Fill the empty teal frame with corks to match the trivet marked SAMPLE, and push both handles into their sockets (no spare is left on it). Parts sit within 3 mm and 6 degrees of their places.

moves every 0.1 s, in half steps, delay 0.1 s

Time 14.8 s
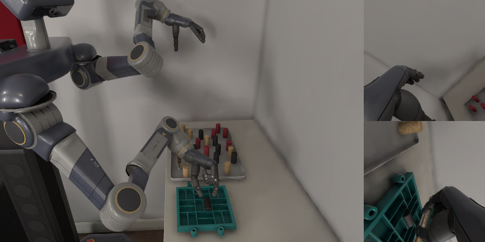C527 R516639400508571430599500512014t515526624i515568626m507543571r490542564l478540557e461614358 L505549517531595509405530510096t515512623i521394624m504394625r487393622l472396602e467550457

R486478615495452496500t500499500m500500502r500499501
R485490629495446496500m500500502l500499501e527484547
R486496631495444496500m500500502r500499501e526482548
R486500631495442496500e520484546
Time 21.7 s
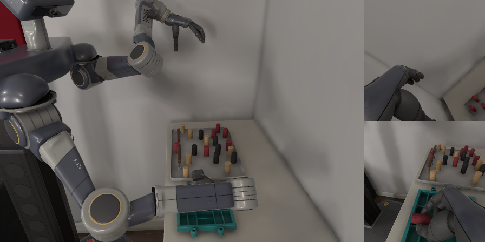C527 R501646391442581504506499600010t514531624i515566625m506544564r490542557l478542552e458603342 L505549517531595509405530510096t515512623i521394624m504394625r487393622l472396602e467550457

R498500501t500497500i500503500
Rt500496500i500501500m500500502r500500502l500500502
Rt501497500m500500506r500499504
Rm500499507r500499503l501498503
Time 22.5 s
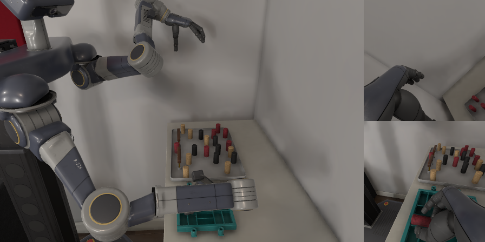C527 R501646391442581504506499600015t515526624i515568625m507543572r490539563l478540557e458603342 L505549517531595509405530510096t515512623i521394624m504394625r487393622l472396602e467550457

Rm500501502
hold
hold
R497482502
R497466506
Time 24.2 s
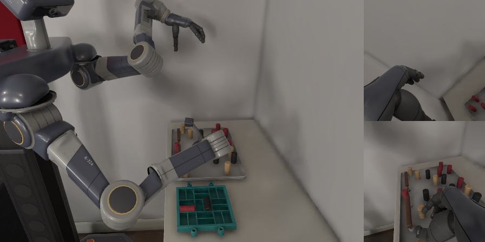C527 R503635444443575532549500587015t515526624i515568625m507543574r490540566l479540559e463607353 L505549517531595509405530510096t515512623i521394624m504394625r487393622l472396602e467550457

R500514539501512502500
R499510514
hold
hold
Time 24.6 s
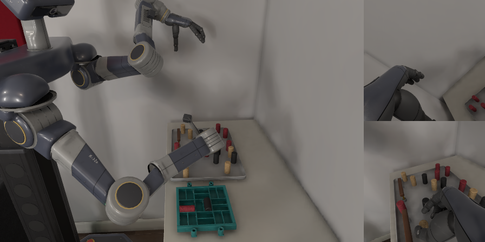C527 R503637455444574538557500583015t515526624i515568625m507543574r490540566l479540559e464608357 L505549517531595509405530510096t515512623i521394624m504394625r487393622l472396602e467550457

hold
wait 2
R501504497
R501508495
R499516498
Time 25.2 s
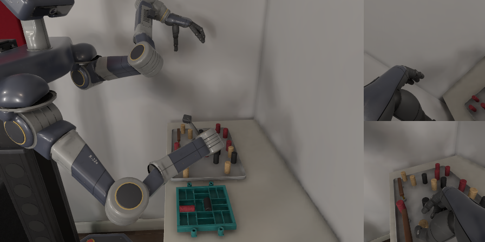C527 R503638454445574538557500582015t515526624i515568625m507543574r490540566l479540559e464609357 L505549517531595509405530510096t515512623i521394624m504394625r487393622l472396602e467550457

R497524499
R497530499
R498530501
R498522501
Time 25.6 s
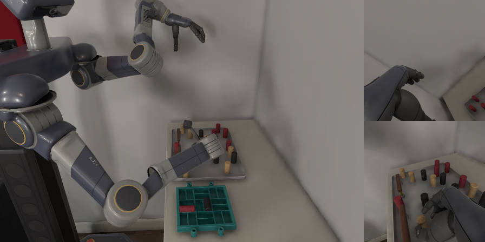C527 R503643454445574538557500582015t515526624i515568625m507543574r490540566l479540559e463611358 L505549517531595509405530510096t515512623i521394624m504394625r487393622l472396602e467550457

R497514499t500504500i500495500
R497508499t500505500
Ri500494500
R498500501t500504500i500494500
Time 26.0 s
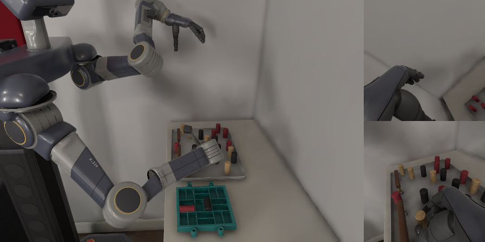C527 R503647454445574538557500582010t515529624i515565626m507543574r490540566l479540559e462613359 L505549517531595509405530510096t515512623i521394624m504394625r487393622l472396602e467550457

Rt500501499i500497499
Rt501506498i501494498m500500498r500501499l500500499
Rt501507498i501494498m500500497r500500497l500500497
Rt501508498i501493498m500500497
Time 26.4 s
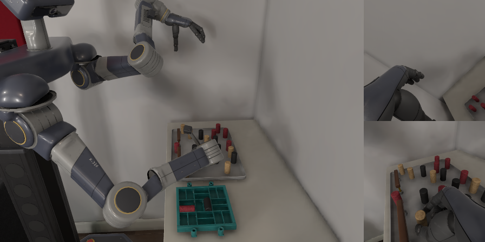C527 R503647454445574538557500582009t515529624i515562625m507544573r490540565l479540559e462613359 L505549517531595509405530510096t515512623i521394624m504394625r487393622l472396602e467550457

Rm500500497r500500497
R497496499m500500497r500500497l501501498
R497480499m500500497r500500497l501501498
R498462497499500498500e510478489
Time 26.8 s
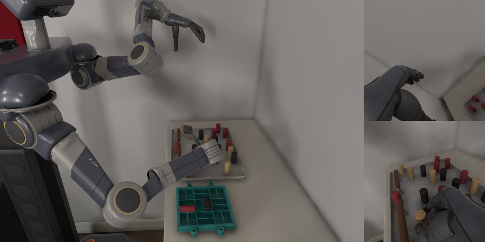C527 R503647454445574538557500582008t515530624i515562625m507544569r490540562l479540556e462613359 L505549517531595509405530510096t515512623i521394624m504394625r487393622l472396602e467550457

R497444490491504493500m500500497r500501498l500500498e514462476
R493436481482508490500
R489450469470514485500
R486470460461520481500t500507499m500501498r499501499l500501499
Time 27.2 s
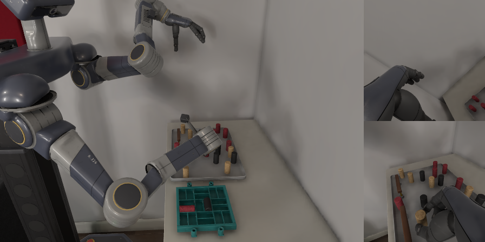C527 R503636452449579534559503581008t515530624i515562625m507544566r491541559l479540554e464606354 L505549517531595509405530510096t515512623i521394624m504394625r487393622l472396602e467550457

R486484457457522479500
R487492454455522478500e515422477
R487496454455520478500e517422490
R486498457455520478500e519426501
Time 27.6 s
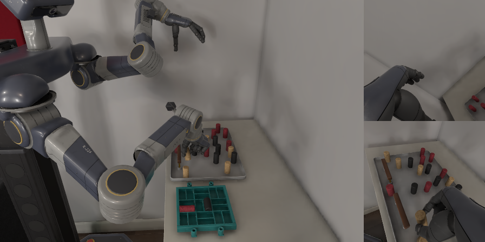C527 R501633440469595510574518565009t515530624i515562625m507545564r490542558l478541553e467586345 L505549517531595509405530510096t515512623i521394624m504394625r487393622l472396602e467550457

R486500457455522478500
R486498457455524478500
R486500457455522478500
R488502456453522479500
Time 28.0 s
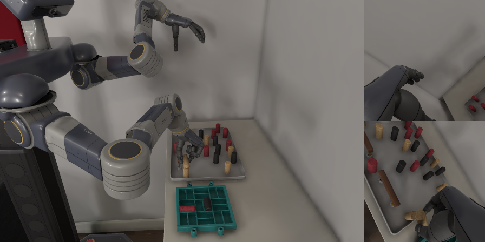C527 R499633429485597480587522544009t515530624i515562625m507545564r490542558l478541553e472573350 L505549517531595509405530510096t515512623i521394624m504394625r487393622l472396602e467550457

R488500456453522479500
R488502456455522478500e525464558
R488512456455522478500e523478567
R489522458456520480500e522494568
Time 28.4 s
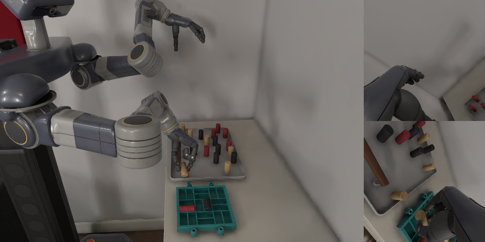C527 R497633417495586450596518521009t515530624i515562625m507545564r490542558l478541553e477566363 L505549517531595509405530510096t515512623i521394624m504394625r487393622l472396602e467550457

R490530464462518483500e517500569
R493536472471514487500e513496557
R493532483483506491500e507506540
R496522493494502497500e504510514
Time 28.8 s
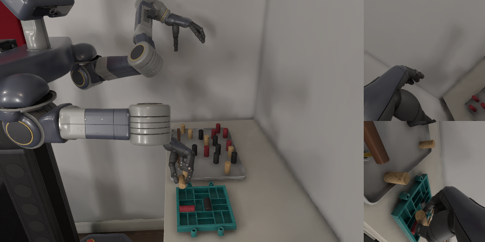C527 R496640409497571430599509505009t515530624i515562625m507545564r490542558l478541553e480566374 L505549517531595509405530510096t515512623i521394624m504394625r487393622l472396602e467550457

hold
hold
R498500501
R498500501
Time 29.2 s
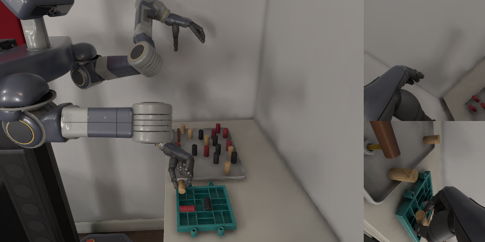C527 R496642409497570429599509505009t515530624i515562625m507545564r490542558l478541553e480567375 L505549517531595509405530510096t515512623i521394624m504394625r487393622l472396602e467550457

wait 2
R499500498500502500500
R501504495500506500500
R500510496
R499516498t501506499i501495499r500501499
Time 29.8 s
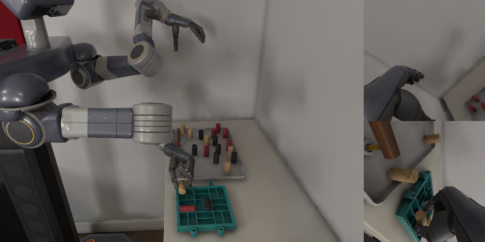C527 R496643408495570429600509502009t515530624i515562625m507545564r490542558l478541553e480568375 L505549517531595509405530510096t515512623i521394624m504394625r487393622l472396602e467550457

R497516499t500502500i500498500r500500499
R497514499t500499500i500501500r500499500
R498508501t500498500i500502500r500500501
R498504501t500496500i500503500
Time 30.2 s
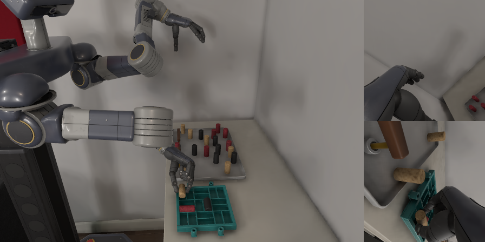C527 R496646408495570429600509502010t515529625i515563626m507545564r490541558l478541553e480570375 L505549517531595509405530510096t515512623i521394624m504394625r487393622l472396602e467550457

hold
Rt500498500i500502500m500500502r500500502l500499502
Rr500499504l500498504
Rm500498505r500499505l500500503
